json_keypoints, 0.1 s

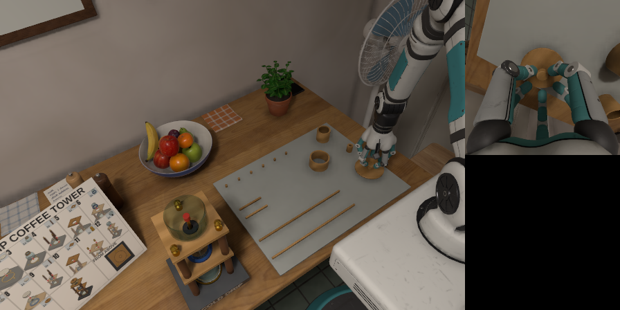R 427 -270 68, 0 0 -100, 95 -31 0, 40, tips 0 -28 147, 27 -8 147, 16 23 147, -17 23 147, -27 -9 147. Base. Camera -6 464 949, 62 -29 -73, -51 -85 -10
{"arm": {"points": [427.3, -270.0, 188.1, 398.6, -260.6, 68.2, 455.5, -279.4, 68.0], "thumb": [0.0, -28.0, 146.7], "index": [26.8, -8.4, 146.9], "middle": [16.3, 22.6, 146.5], "ring": [-16.6, 22.6, 146.5], "little": [-26.8, -8.7, 146.9]}, "base": [0.0, 0.0, 0.000]}

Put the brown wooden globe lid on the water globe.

{"arm": {"points": [426.8, -269.5, 181.4, 398.0, -260.2, 61.4, 455.0, -279.0, 61.3], "thumb": [0.0, -28.1, 146.7], "index": [27.0, -8.3, 146.9], "middle": [16.3, 22.7, 146.5], "ring": [-16.6, 22.7, 146.5], "little": [-27.3, -8.7, 146.7]}}
